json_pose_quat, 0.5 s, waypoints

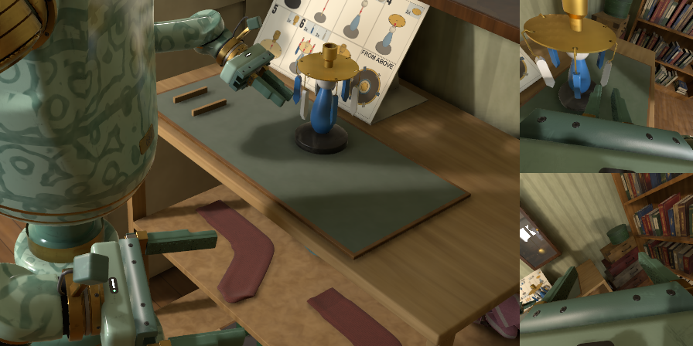R 359 -391 1085, 87 49 -7, 46 -85 -25, 110. L 277 444 848, 85 -33 -42, -37 -93 -1, 19. Base. Camera 513 -1008 1656, -15 81 -56, 98 21 4
{"right": {"position": [0.359, -0.391, 1.085], "rotation": [0.254, -0.725, -0.097, -0.633], "gripper": 0.110}, "left": {"position": [0.277, 0.444, 0.848], "rotation": [0.096, 0.826, -0.161, 0.532], "gripper": 0.019}, "base": [0.000, 0.000, 0.000]}

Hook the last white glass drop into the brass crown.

{"left": {"position": [0.282, 0.363, 0.858], "rotation": [0.119, 0.831, -0.242, 0.486]}}
